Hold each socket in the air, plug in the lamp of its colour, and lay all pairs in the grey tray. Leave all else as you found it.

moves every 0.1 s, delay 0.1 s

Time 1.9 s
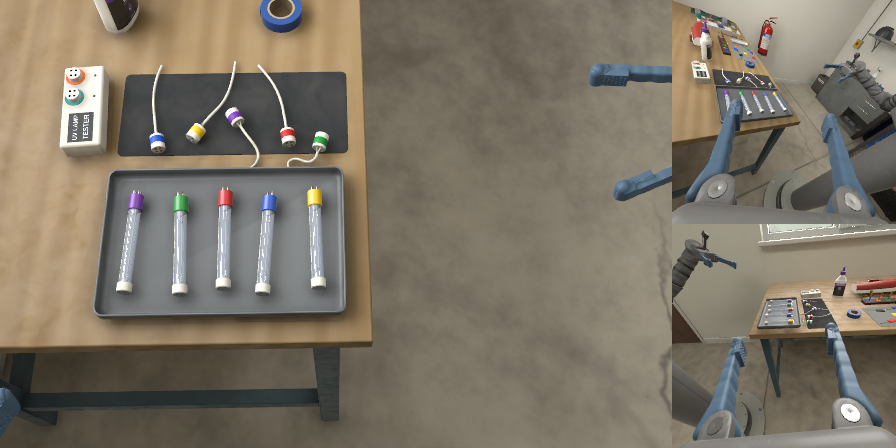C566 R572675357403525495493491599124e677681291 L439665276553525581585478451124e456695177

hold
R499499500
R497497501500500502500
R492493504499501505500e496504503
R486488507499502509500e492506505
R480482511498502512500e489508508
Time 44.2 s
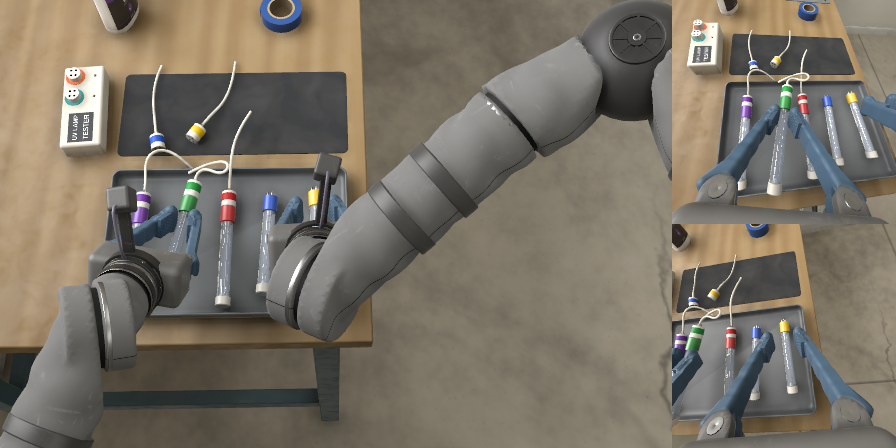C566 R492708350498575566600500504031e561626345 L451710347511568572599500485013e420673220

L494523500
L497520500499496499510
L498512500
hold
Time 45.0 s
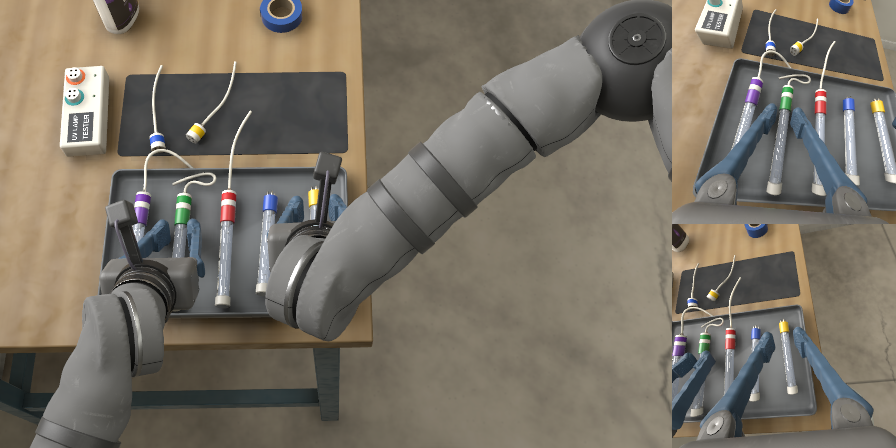C566 R492708350498575566600500504031e561626345 L448719347503570572600497500023e424678220

hold
R500512504 L500484503500502500500
R499523507 L499470507500505500511
R499529509 L499461523499512501500
R499526508 L500465539498519502500
R500520506 L500472555498524502500
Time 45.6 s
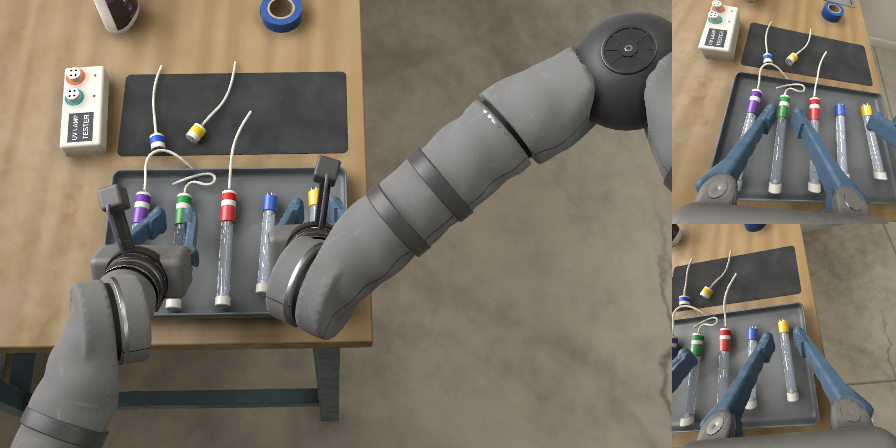C566 R492714352498575566600499504031e561630344 L448712350506570571600497495023e422675223

R500515505 L502481562498526502500
R500509503 L502492563498526502500
L504501560498524502500
L504510547499520502500
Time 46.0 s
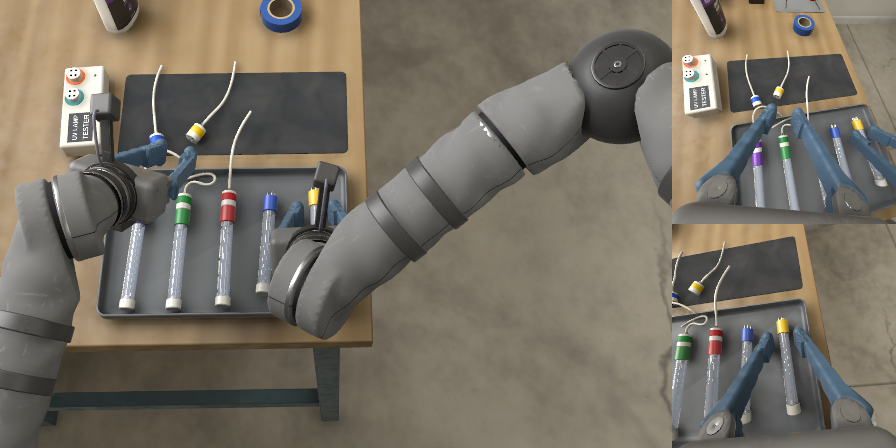C566 R492719353498575566600499504031e561635344 L448705367522572566595499469023e422668245

L504515534499516502500
L503513518
L501507508500504501500
hold
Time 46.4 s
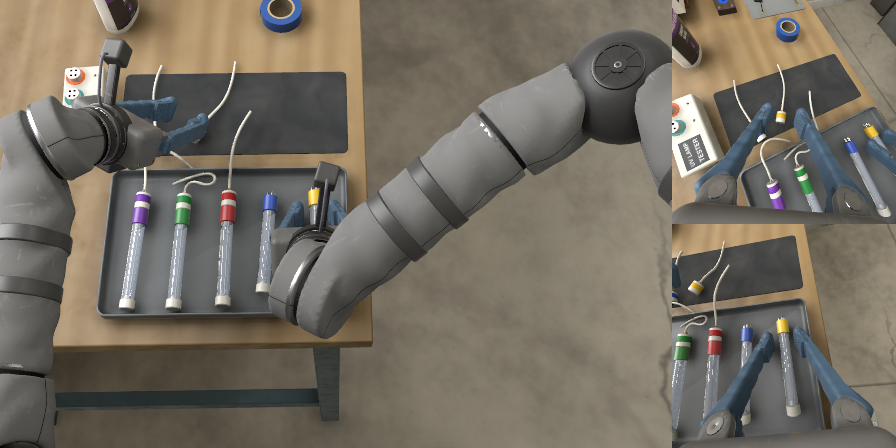C566 R492720354498575566600500504031e561635344 L450708383536574557585499447034e429665263

hold
hold
L502513503
L504524507
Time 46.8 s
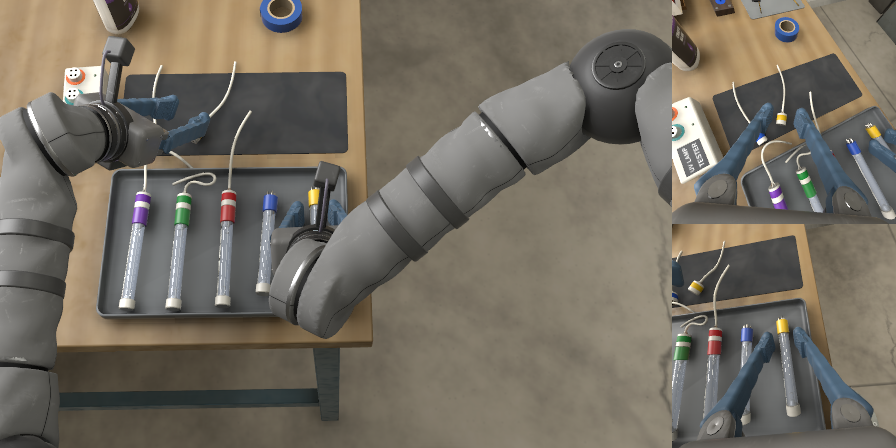C566 R492720354497575566600500504031e561635344 L450708384537574557584500446034e429665263

L506530508
L505525508
L503519505
L503515504
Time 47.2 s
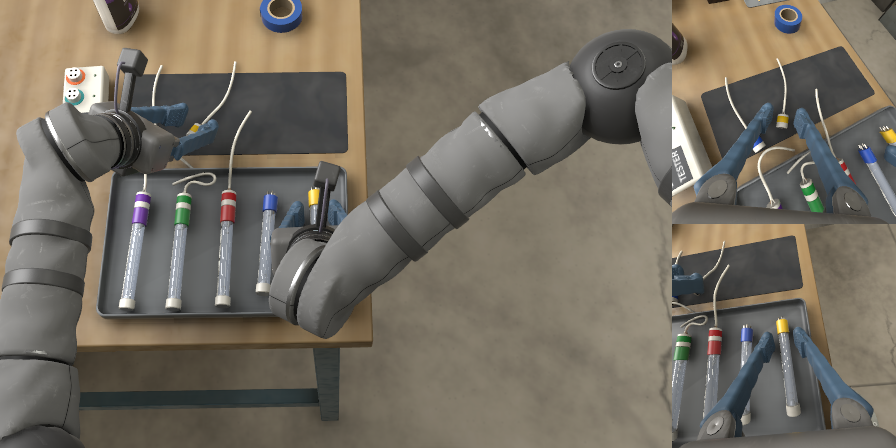C566 R492720354497575566600500504031e561635344 L451717386537574557584500446034e433668265

L502510503
hold
hold
R500501500500500500490 L500501500500500500466
R500501500500500500490
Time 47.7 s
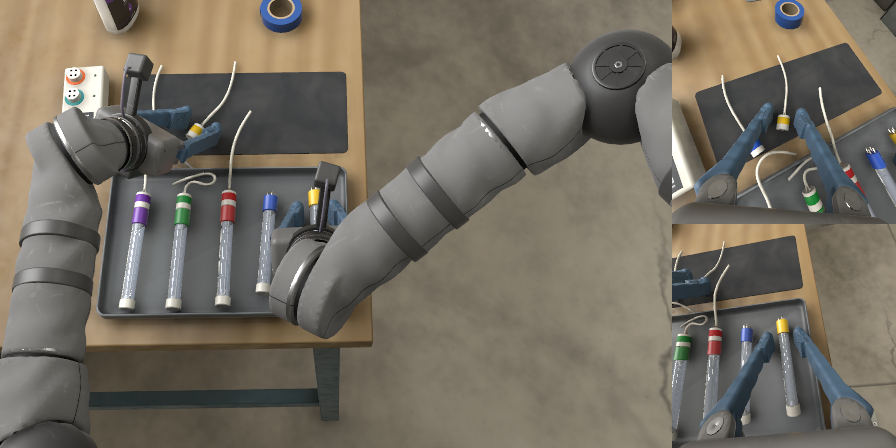C566 R492720354497575566600500504031e561635344 L452720387536574557584500446034e434669267

R500501500500500500490
hold
R500500500500500500479 L500501500
hold
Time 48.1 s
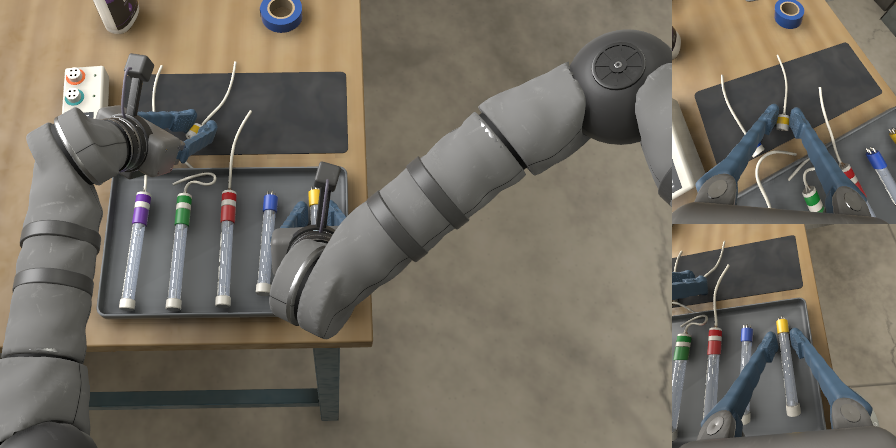C566 R492720354497575566600500504021e561635344 L452721387536574557584500446017e434669266

hold
hold
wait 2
R498490500499501504500 L501492501498499496500
R496480500498502510500 L501484500496496492500
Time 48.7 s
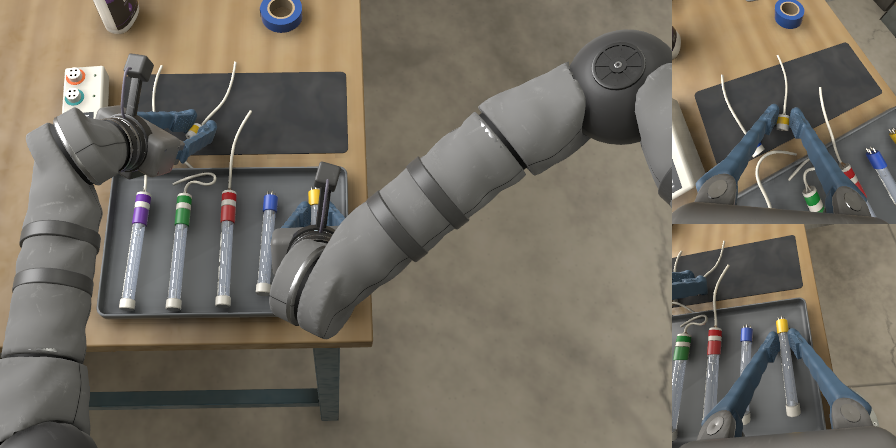C566 R492720353497575566600500504013e561635344 L452721387536574557584500446017e434669266

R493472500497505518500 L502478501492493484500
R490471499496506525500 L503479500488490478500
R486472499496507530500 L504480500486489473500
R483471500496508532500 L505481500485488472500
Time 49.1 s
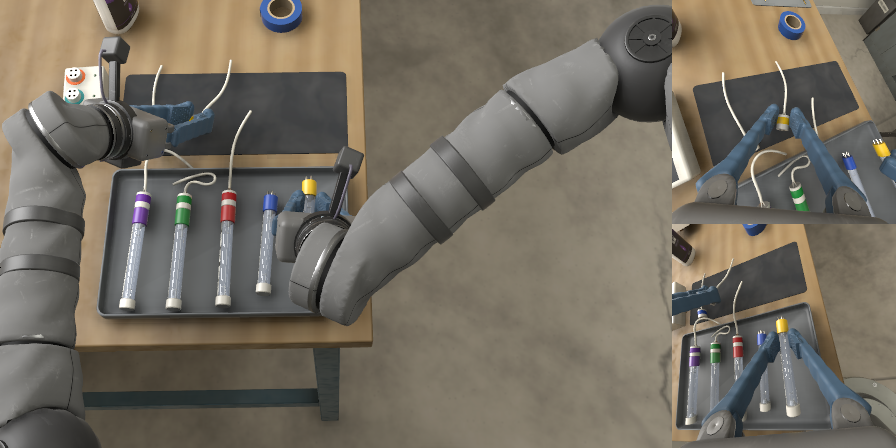C566 R489711353484576564598522498013e567631348 L453714387546571553587478455017e434666269

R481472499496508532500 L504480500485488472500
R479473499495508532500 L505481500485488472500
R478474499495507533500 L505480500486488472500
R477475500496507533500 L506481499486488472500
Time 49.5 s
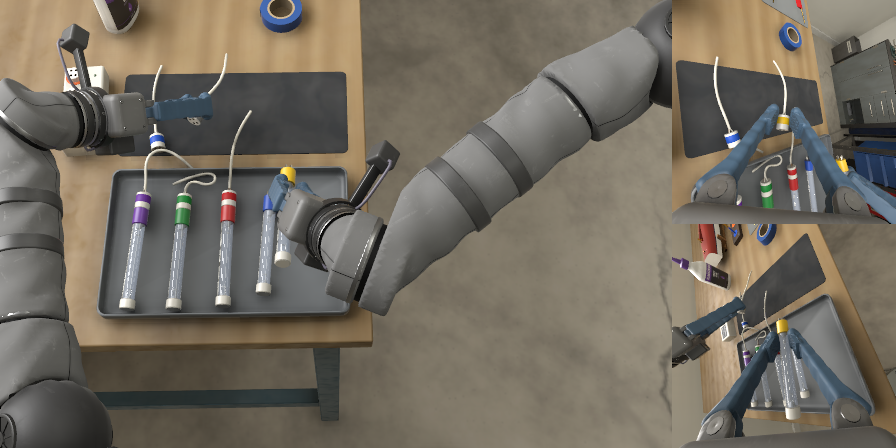C566 R484703353465570563584552488013e576632352 L454708387559564549580447472017e437663274

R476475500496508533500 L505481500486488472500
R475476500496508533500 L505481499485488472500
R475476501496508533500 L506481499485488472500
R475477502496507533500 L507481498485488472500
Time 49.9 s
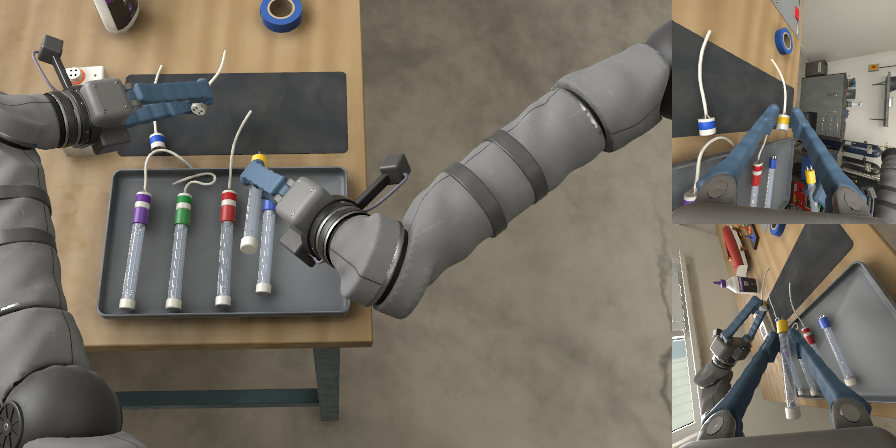C566 R474693353445553564552582477013e581639353 L456701387573549549557418497017e439661277

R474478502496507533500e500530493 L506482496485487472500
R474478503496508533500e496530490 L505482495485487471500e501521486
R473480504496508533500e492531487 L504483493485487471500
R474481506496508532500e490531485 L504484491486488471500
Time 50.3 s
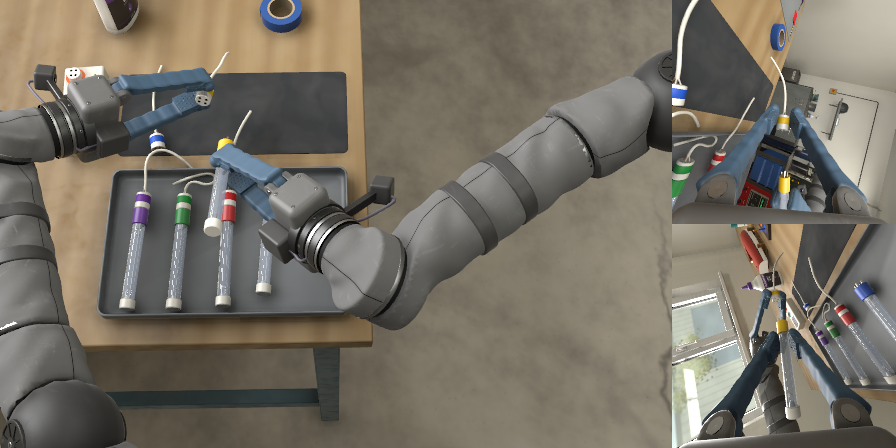C566 R467686354435535567520593470013e581650350 L458695386578535552530406518017e439665275

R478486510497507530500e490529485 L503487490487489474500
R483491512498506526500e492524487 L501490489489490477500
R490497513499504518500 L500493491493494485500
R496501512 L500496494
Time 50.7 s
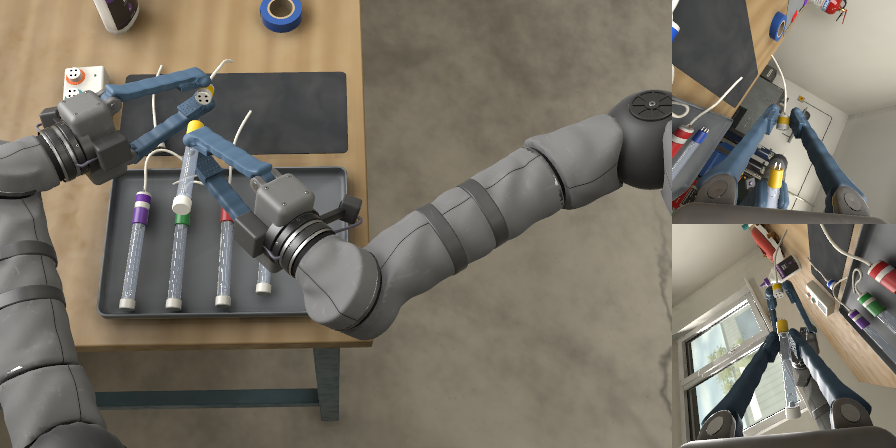C566 R459681357433514572483592466013e577660345 L459690383579519558496407536017e439674267

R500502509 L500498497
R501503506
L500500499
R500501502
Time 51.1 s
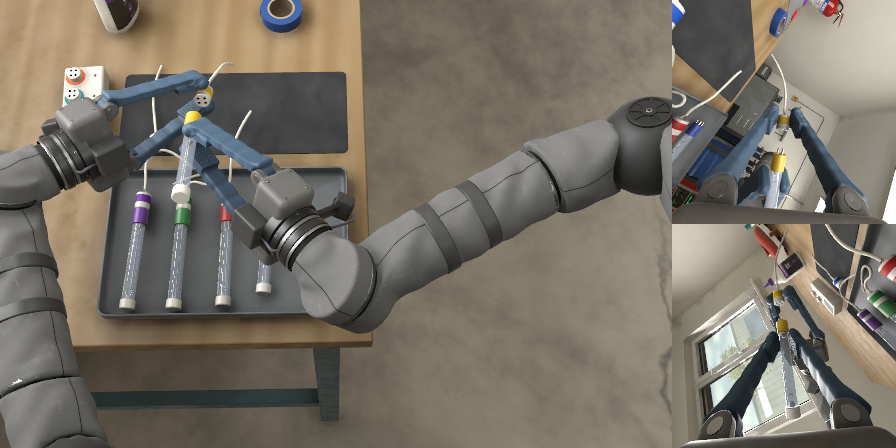C566 R458681361433509574475591466013e577661345 L459689381579516560489408538017e439677264

hold
hold
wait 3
R501503509498505500500
R502506516497510500500
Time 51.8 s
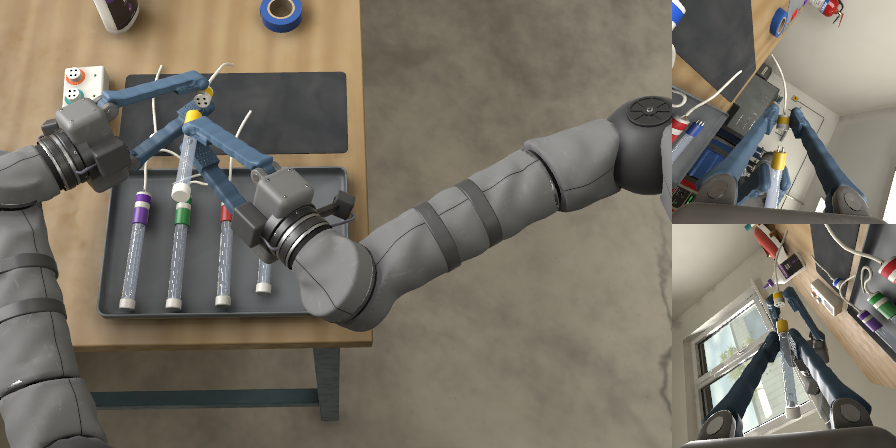C566 R458681361433509574475591466013e578661345 L459689381579516560489408538017e439677264

R502507516497510500500
R501505510
R501502505
R501502503
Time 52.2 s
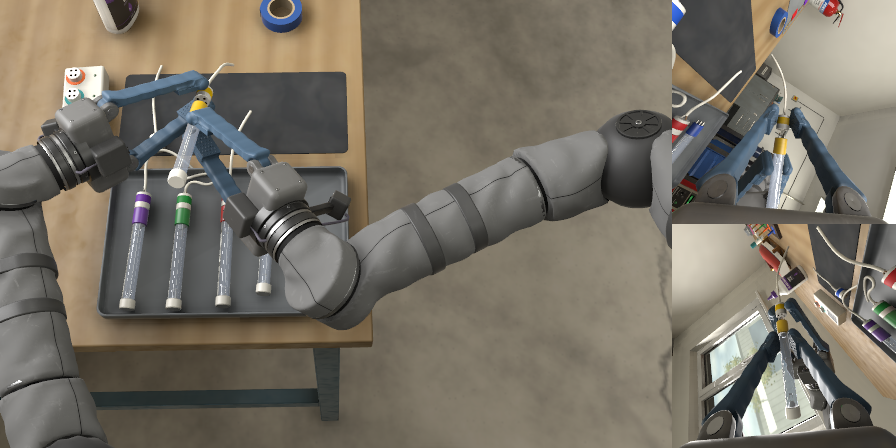C566 R458683366440511579472590466013e575664342 L459689381579516560489408538017e439677264

R499501502
R498501502
R499502506
R501504510
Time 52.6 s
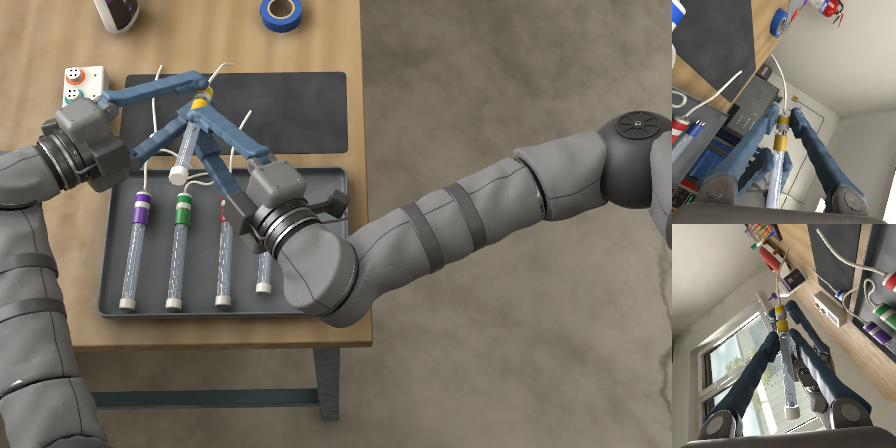C566 R458683367440511579472590466013e575664342 L459689381578516560489408538017e439677264

R502504511
R502504511
hold
hold
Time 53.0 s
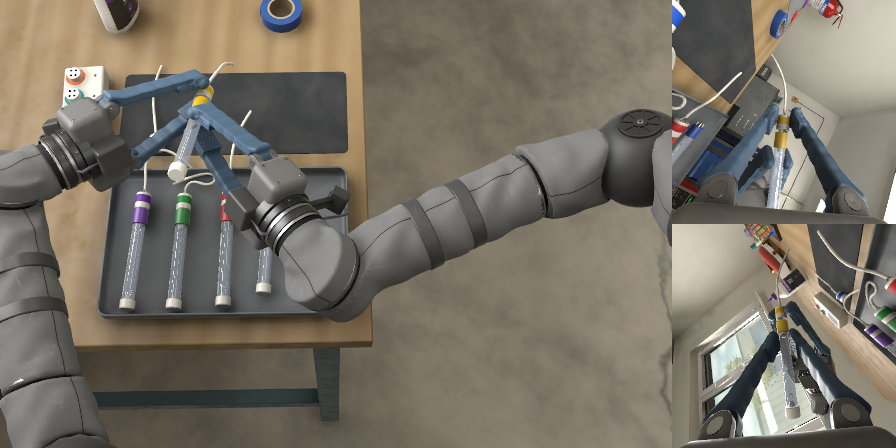C566 R458684368440511579471590466013e576664343 L459690382578516560489408538017e439677265

hold
R501504512e500495503 L500498496500500499500
R501506517e500493503
R502506517
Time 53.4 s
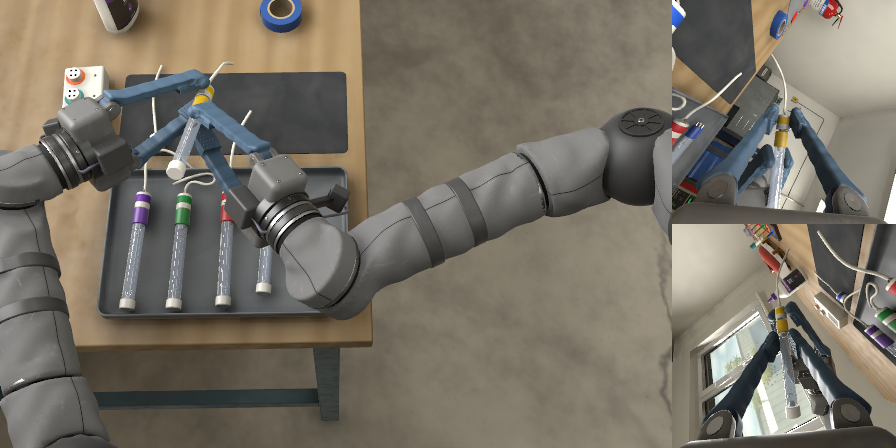C566 R458684369439511579471589466013e576664343 L459690382578516561489408538017e439677265

R502503512
R502499502
R501496493 L498496495
R500496492
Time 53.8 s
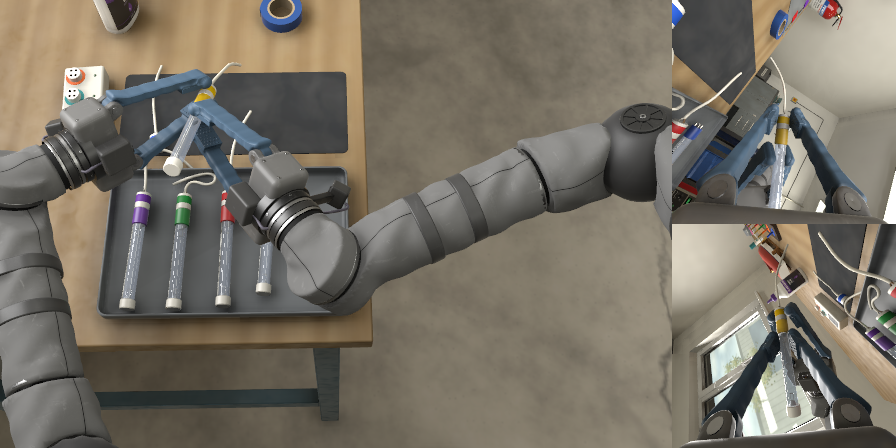C566 R458685370439511579472590466013e576663343 L460690382578516561489408538017e439677264

R500497493
R500498496
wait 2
L500500500
hold
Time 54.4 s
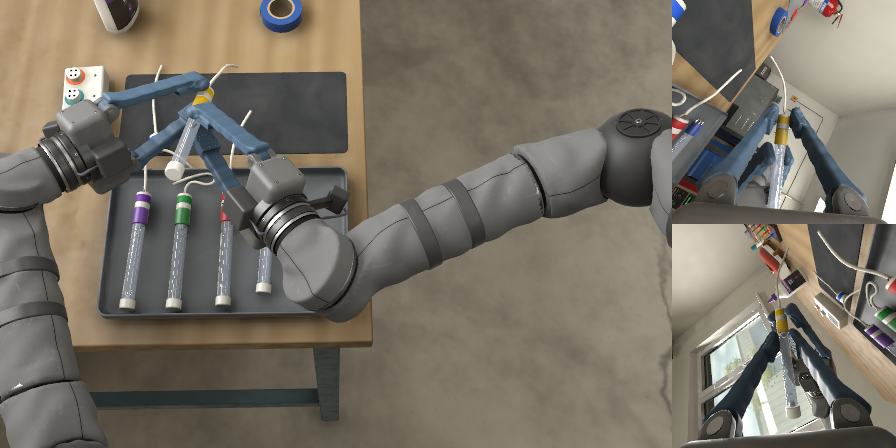C566 R458684368440511580472590466013e575664342 L459689381578515560489408538017e439677264

hold
hold
L500500500
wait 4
L500500501500500500519
hold
hold
hold
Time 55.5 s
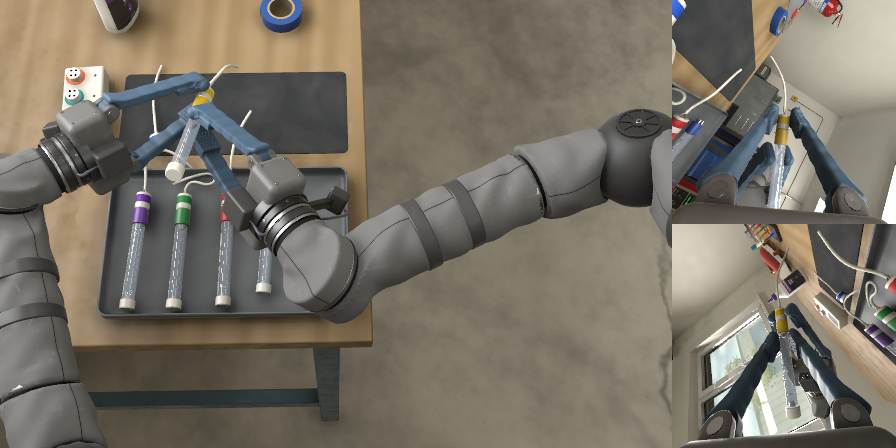C566 R458684368440511580472590466013e575664342 L459689380578515560489408538017e439678263

L500500500
hold
R504500497500500498500 L492501500500500502500
R512500492501499494500 L479504501500501505500
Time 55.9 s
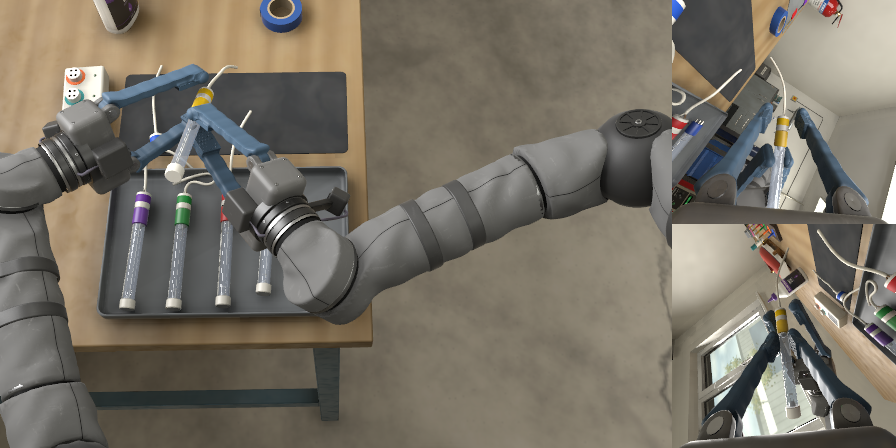C566 R458684368440511579472590466013e575664342 L459689380578515560489408538036e439678263

R519502488502497487500 L470506502500501511500
R522505487503495479500e515485513 L471508501501502521497
R522508487503493473500 L476508500502503529500
R522510486503492469500 L479507500502504534500
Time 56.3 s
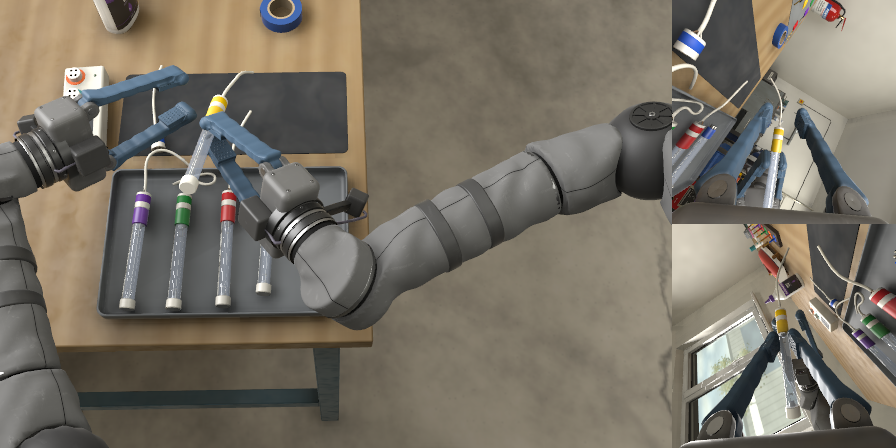C566 R463685364440518578484593467013e579662345 L451691381577524560499407538036e436671266

R522513487503492468500 L479508500502504535500
R522515487504492467500e502475510 L479508499502504535500
R522516488504492467500e498475508 L479510498502503535500
R522516488504492467500e495475506 L480511498502503535500
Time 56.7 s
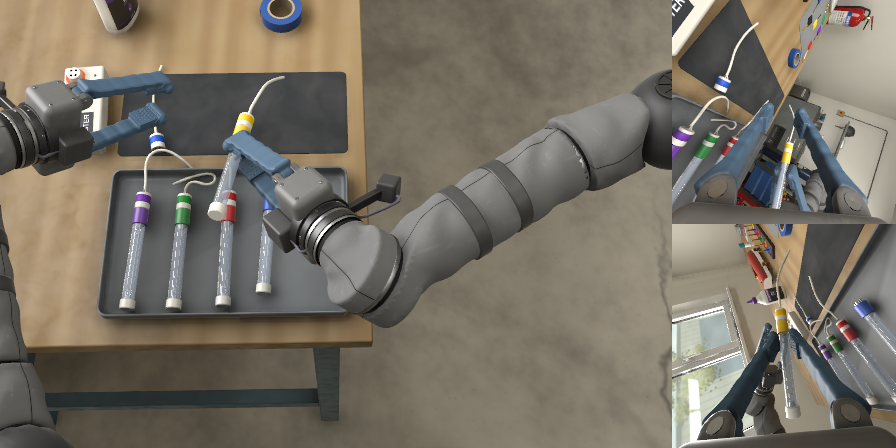C566 R471689359442537573522593471013e582654349 L444694381564551557538414534033e430664265

R521517489503492467500 L482513499502503535500
R521519489503492467500 L484514498501504535500
R520520489504492467500 L489517498501504535500
R520520490504492468500 L494518498502504535500
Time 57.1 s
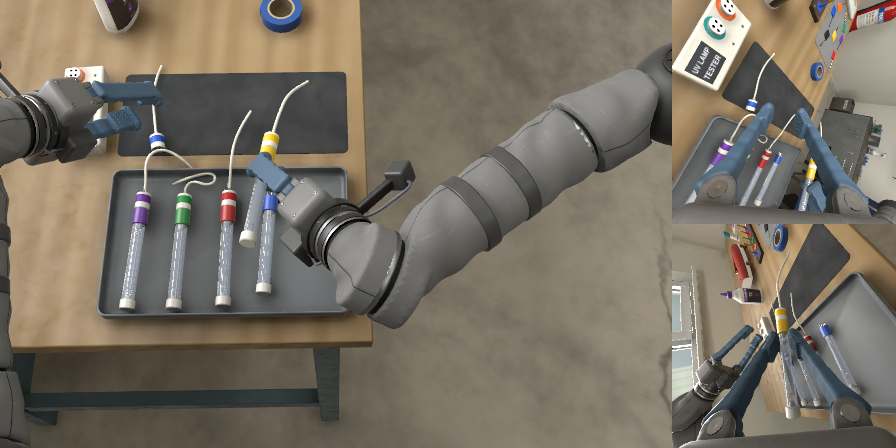C566 R477694356451552570554581478013e581647351 L438697381544569557568433530033e426660261

R519521490504492468500 L500519498502504535500
R518521491503492468500 L503518499502504535500e499503496
R517522491503492467500 L504516500502503533500
R516523493504493467500 L503515502502503530500
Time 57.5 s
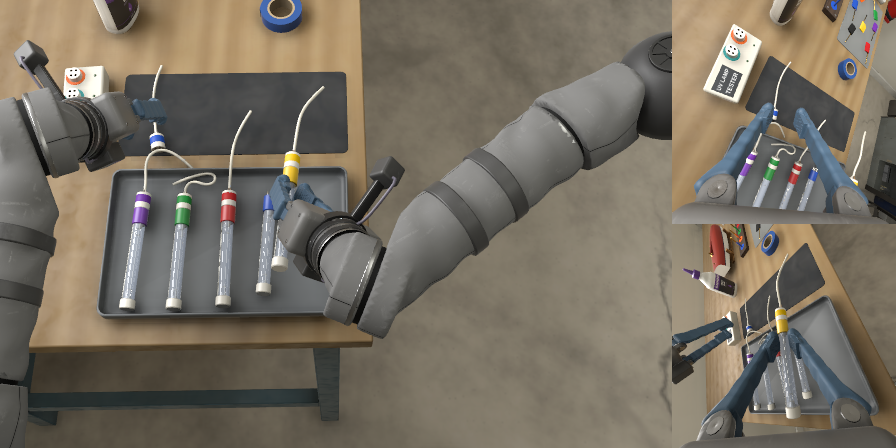C566 R485702352469566568585551489013e575643350 L437704380511581558593471524033e424659259

R514524493504493468500 L501511502502502523500
R512523494504493470500 L501506502501502514500
R510523495502494476500
R508523496502496484500
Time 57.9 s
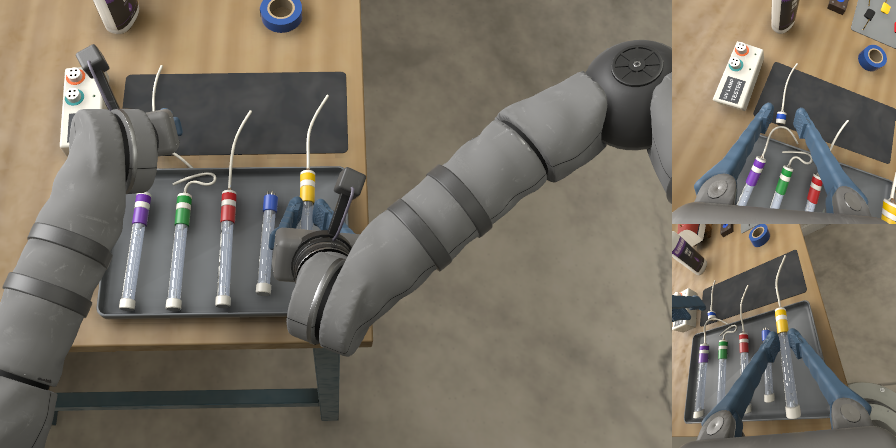C566 R490710349489571570599516499013e566641346 L437708380489579560598499520033e425660260

R506522498501498491500
R504520498
R502514499500499499515
hold
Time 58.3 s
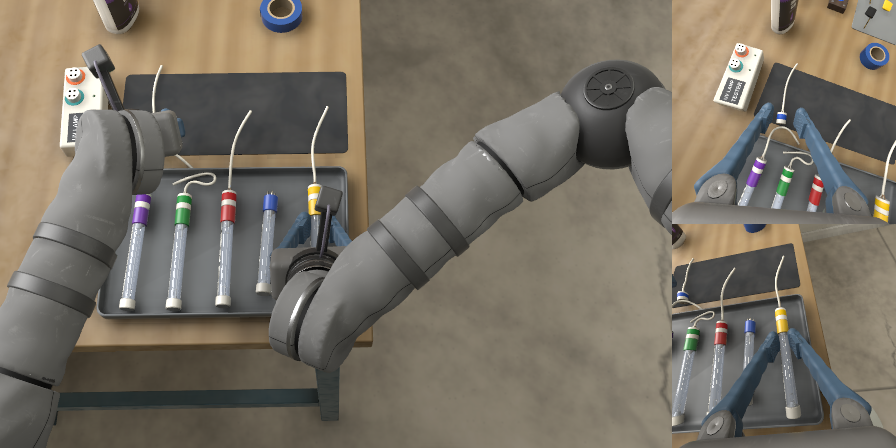C566 R492717348498571571600500503013e562644343 L437709380488579560598500520033e425660260

R500503500
hold
hold
hold
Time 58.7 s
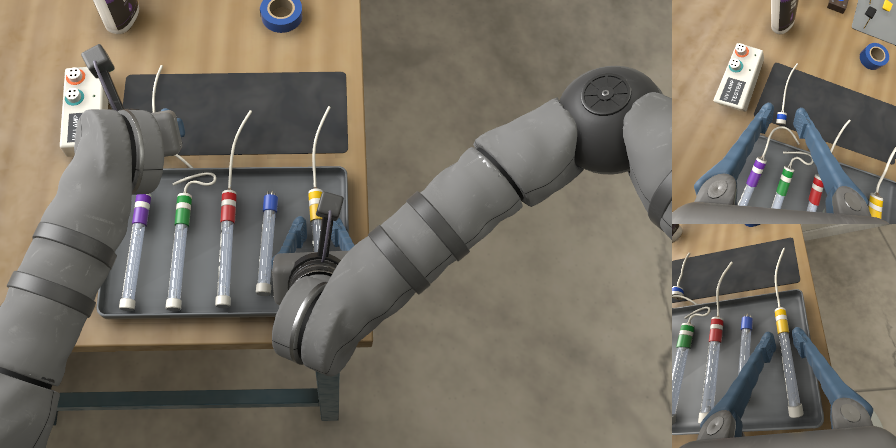C566 R492720348497571570600500504028e562645342 L437709380488579560598500520033e425660260

hold
hold
hold
hold
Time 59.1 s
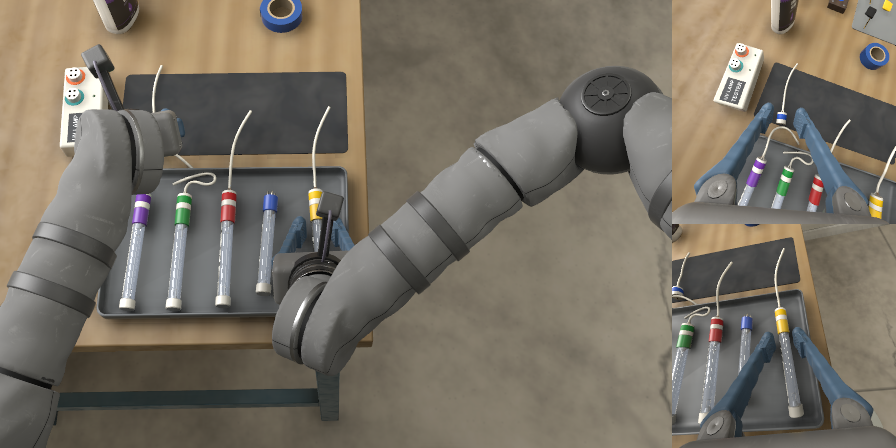C566 R492720348497571570600500504028e562645343 L437709380488579560598500520033e425660260

R496482495499501500500 L499512503
R489466491499502500506 L498524507
R474458491498504500500 L498530508
R462466496497505499500 L498526508
R460484503496506499500 L499519506
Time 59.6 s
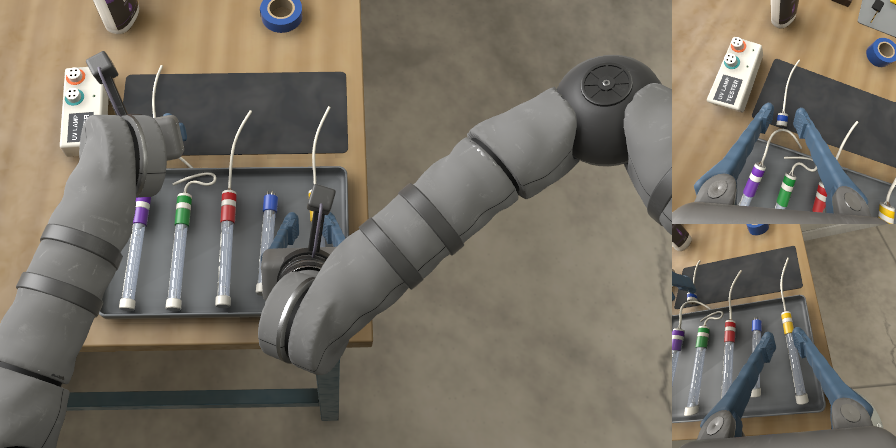C566 R489711346498572570600501502028e559640342 L437715382488579560598500520033e427663261

R467499507497505500500 L499515504
R481506506 L499509502
R491505504 L500504501
hold
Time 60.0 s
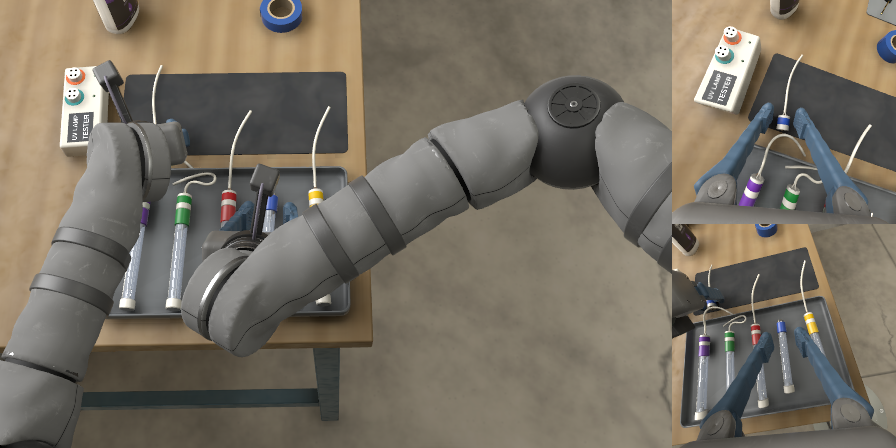C566 R477708348504574567600499495034e550640335 L437721384488579560598500520033e430666263

hold
hold
R500512504
R500523507
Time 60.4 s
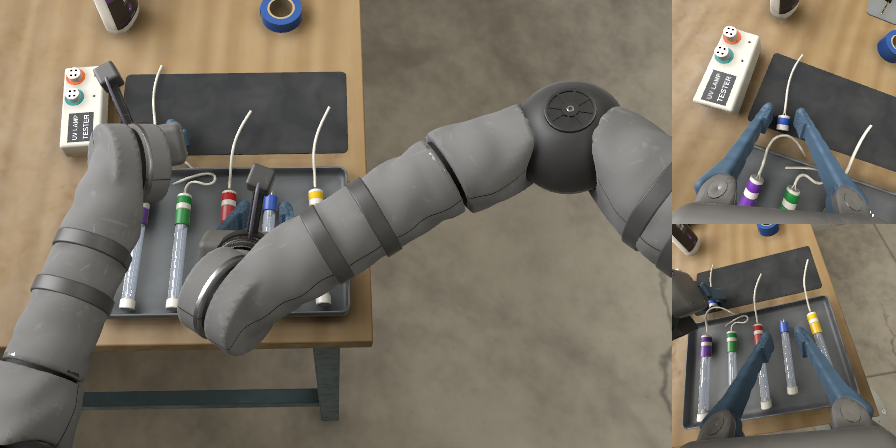C566 R477708348503574567600500495034e550640335 L437721384488579560598500520033e430666263

R500529509
R500525508
R500519506
R500515505
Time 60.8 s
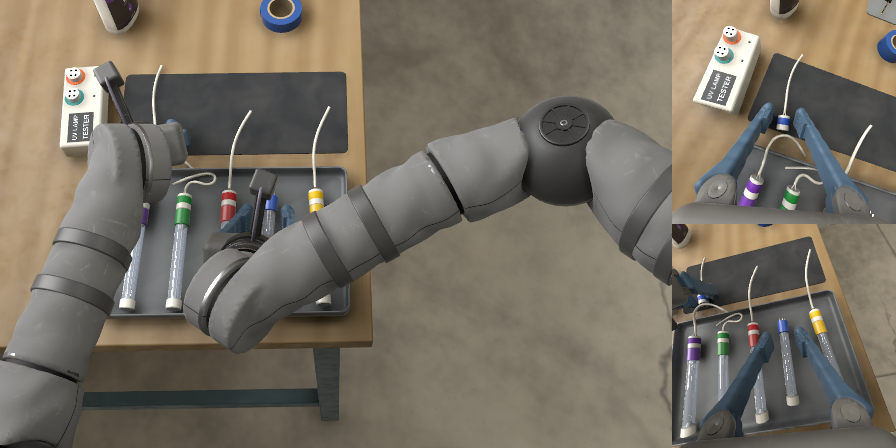C566 R477716350503574567600500495034e550645334 L437721384488579560598500520033e430666263

R500509503
hold
hold
R500501501500500500490 L500501500500499500490
